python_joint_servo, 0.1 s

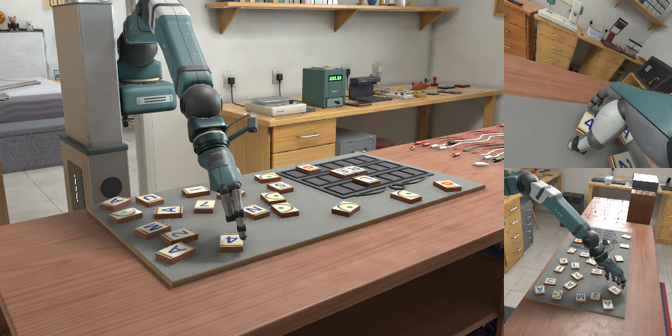R joints 103 68 58 14 23, -84 -752 50, 21 -13 -97, -52 -86 0, 47, tips 15 4 125, 15 89 125, 6 43 74. Torso joints 690. Base. Camera -551 -1449 384, 56 79 -27, 82 -58 -1
arm.servo_j([1.795, 1.183, 1.021, 0.251, 0.404])
arm.gripper.move(0.047)
arm.move_thumb(0.015, 0.004, 0.125)
arm.move_index(0.015, 0.089, 0.125)
arm.move_middle(0.006, 0.043, 0.074)
torso.move(0.690)
base.move(0.000, 0.000, 0.000)

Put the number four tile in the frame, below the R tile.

arm.servo_j([1.818, 1.209, 0.988, 0.257, 0.395])
arm.move_thumb(0.015, 0.005, 0.125)
